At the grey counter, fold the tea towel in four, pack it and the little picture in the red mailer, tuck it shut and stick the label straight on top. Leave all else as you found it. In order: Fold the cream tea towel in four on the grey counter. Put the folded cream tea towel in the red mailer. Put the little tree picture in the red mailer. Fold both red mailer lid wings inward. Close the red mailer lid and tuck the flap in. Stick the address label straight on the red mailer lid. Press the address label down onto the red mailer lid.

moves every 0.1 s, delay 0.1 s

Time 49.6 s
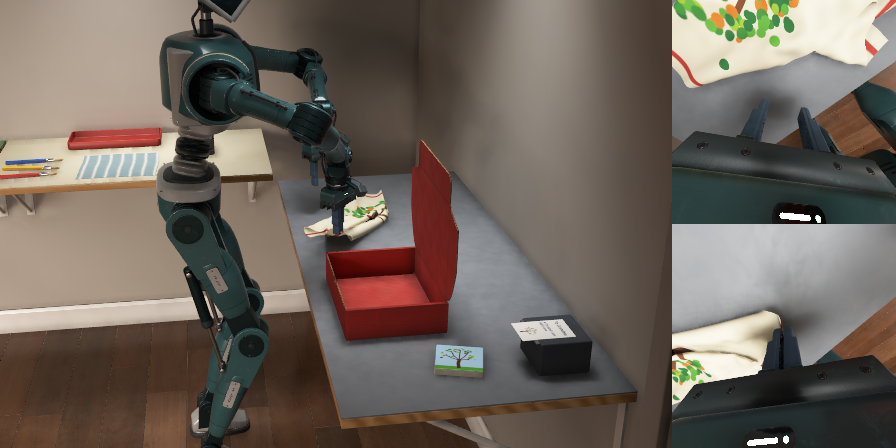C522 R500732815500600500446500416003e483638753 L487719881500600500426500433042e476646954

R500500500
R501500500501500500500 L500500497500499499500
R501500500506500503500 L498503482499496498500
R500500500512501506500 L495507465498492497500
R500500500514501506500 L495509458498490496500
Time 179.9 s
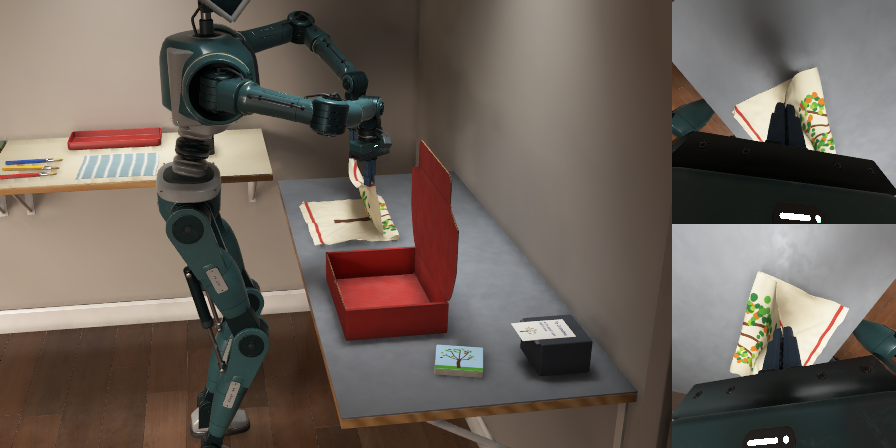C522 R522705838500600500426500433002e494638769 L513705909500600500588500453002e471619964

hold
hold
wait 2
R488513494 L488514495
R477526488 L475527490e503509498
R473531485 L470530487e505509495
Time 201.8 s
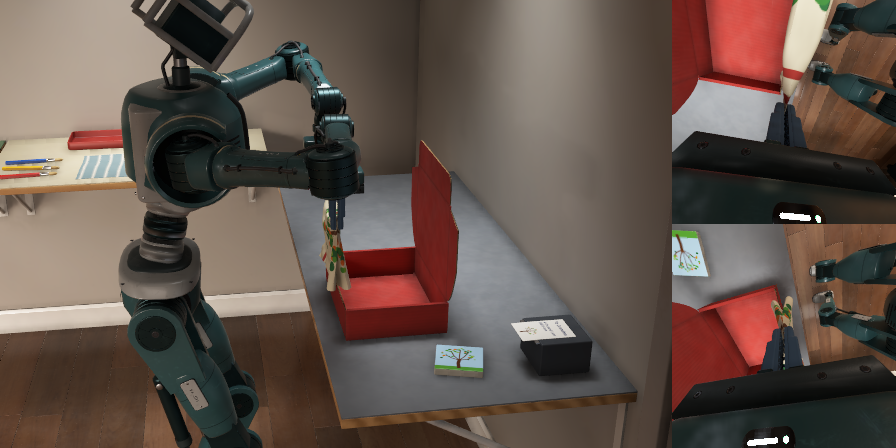C522 R498680698500600500401500489004e496624623 L492680754500600500401500489003e471618827

R516541506 L512542506
R525539505500498500500 L524539505501499500500
R525532504 L525531504
R522523503 L521523504500499499500e505510495
R520519503 L519520504e504507496
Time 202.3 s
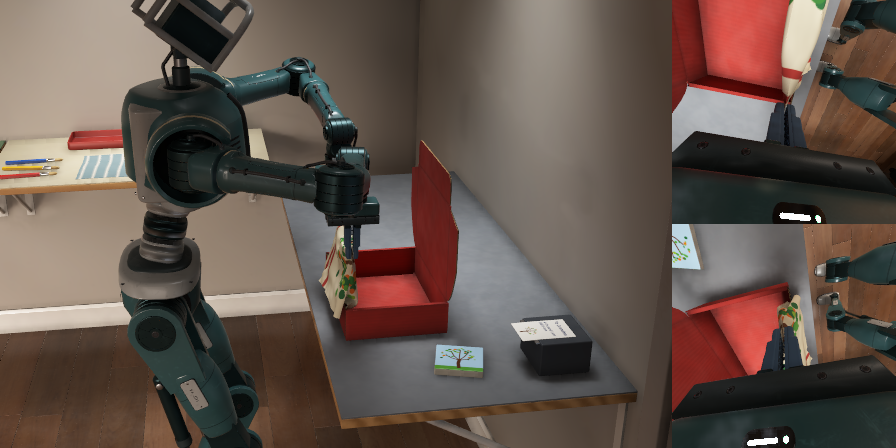C522 R508699700500600499401500487004e498633627 L500699757499600501401499487003e474627825

R520520503501499499500 L520521504500499499500
R529527505501499496500 L528527505501499496500
R537534506501500492500 L536534506501500492500
R540535507502500488500e503514512 L540536507502500488500
R539535507503500485500e502514511 L540535506503500485500
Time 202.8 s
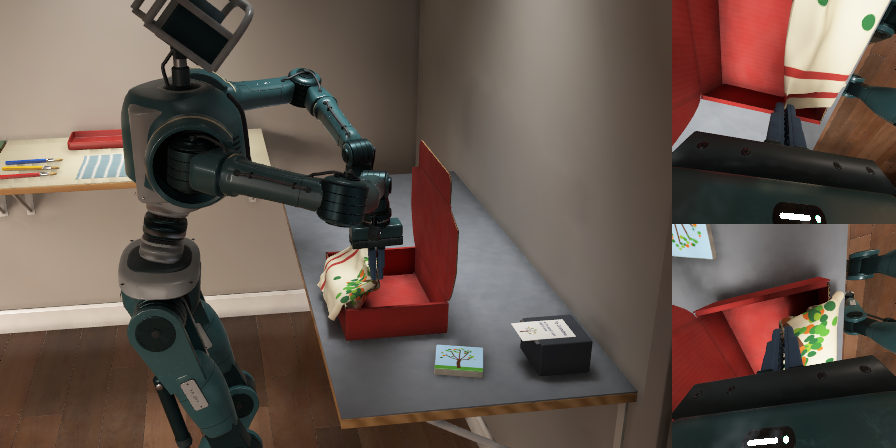C522 R523714702506600500401506486004e500640632 L515713759506600501401506486003e477634821

R535534506503500483500 L536533506503500483500
R532532505504500482500 L532532505503500482500
R528529505504500482500 L527529504502501482500
R523526504503500484500 L523526504502501484500
R515521503502500491500 L515521503501500490500e502515491
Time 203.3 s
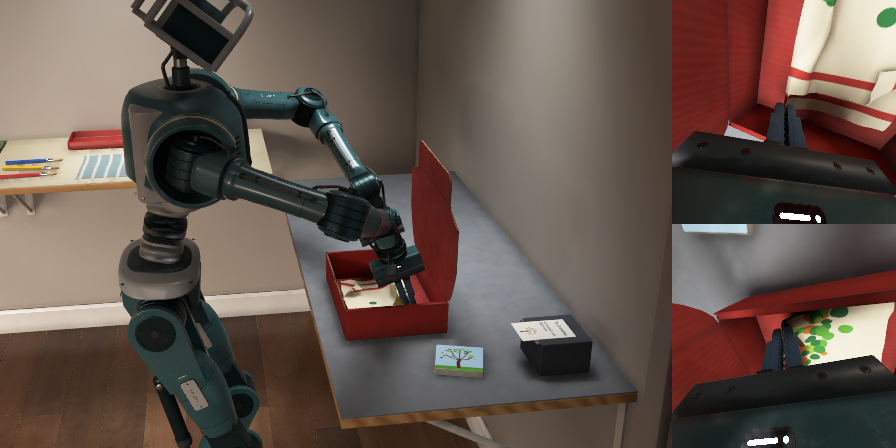C522 R543733705538592505409539487004e500652638 L535733762538592505408538488003e480648815

R508516502 L508516501e502508493
R503509501500501499500 L503509500
R501503500 L501503500
hold
hold
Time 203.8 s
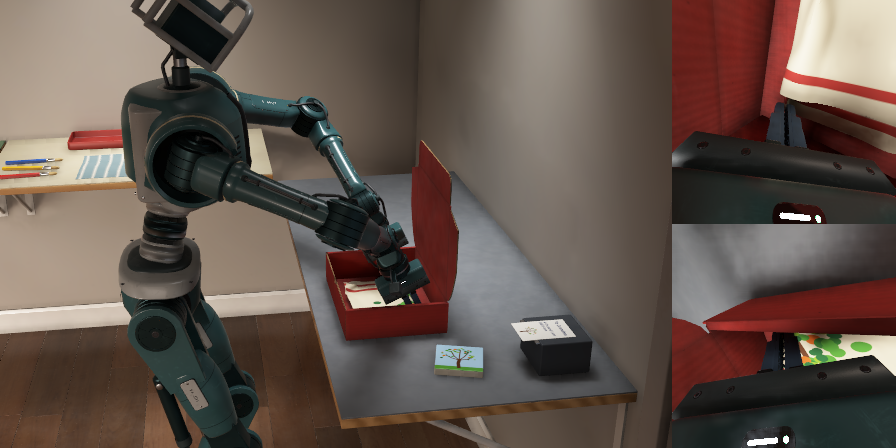C522 R547739706543590506411544488004e500654640 L538739762543590506411544487002e480650813

hold
R499502500500500500522 L500500500500500500523
hold
hold
R499500500
hold
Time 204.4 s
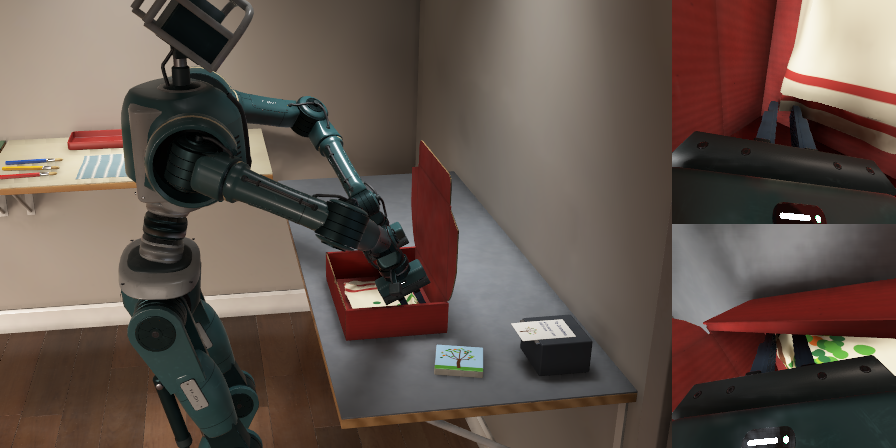C522 R547739706544590506411544488026e500654640 L539739762544590506411544487025e480650813

hold
R497498499 L498499500
R489482498 L490483499
R482464497 L483463497
R477455496 L481452496
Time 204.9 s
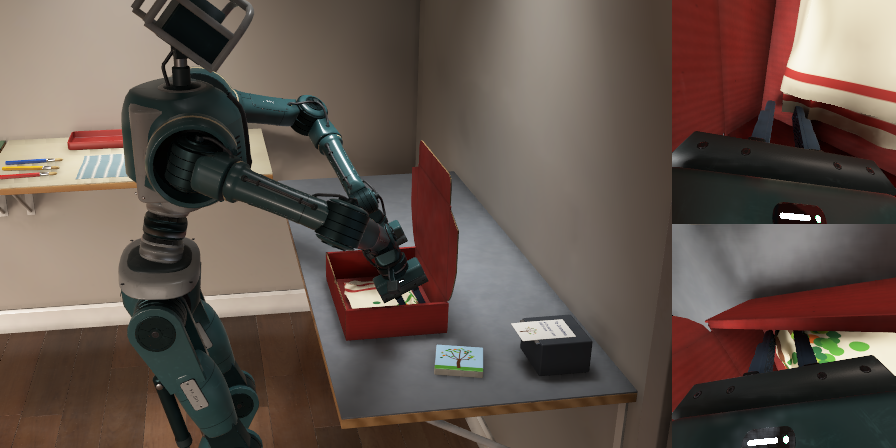C522 R545736705543590506411544487026e499653638 L537736762543590506411544487025e479648814

R474456494500499500500e499474481 L483452498e494471515
R476459489497494502500 L486453504495501502500
R480461480494489503500 L488454511488502504520
R488469469492484504500 L491458521483503506500
R496478459490481505540 L494463528479505507500
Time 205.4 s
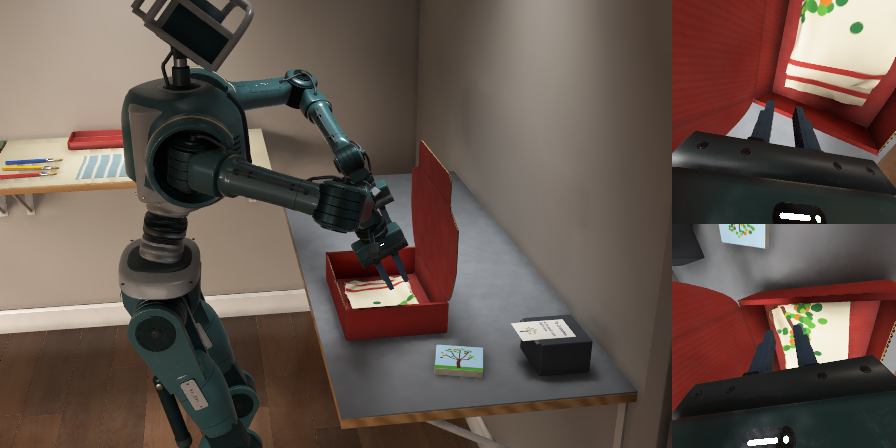C522 R531711698540591506412541475026e496636623 L527707765540592494409539485035e467632832

R504485453490480505540 L497466532477505508500
R508489451491479505540 L499467535477504508500
R510492450491479505540 L502468536477505507500
R510494451492479505540 L505469535478505507500
R513496452492479505540 L515472531477505507500
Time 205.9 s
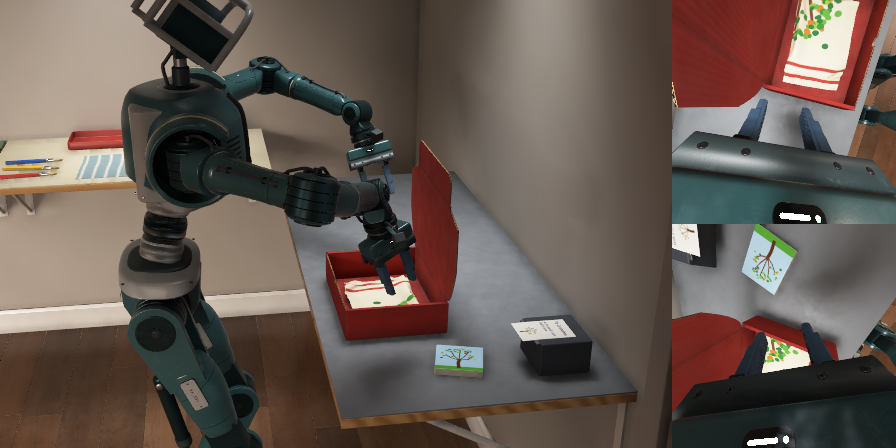C522 R534704672529596504427525437058e483629605 L527688783524585453403517481045e447631845

R516499455492479505540e485494486 L525475524477505506500
R522509466493480505538e498497498 L534483515481504505500
R528517479495481505500 L539490508486503505500
R531525491495481506500 L530495503491502503500
R533530502495479505500 L513499501
